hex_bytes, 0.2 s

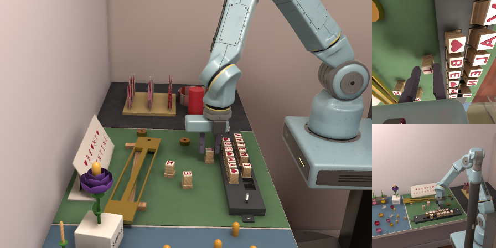R 93 501 965, -1 100 0, 100 1 9, 27. Camera 540, 2 41 91, 100 -4 0

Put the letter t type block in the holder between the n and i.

8087F3835800800800D88
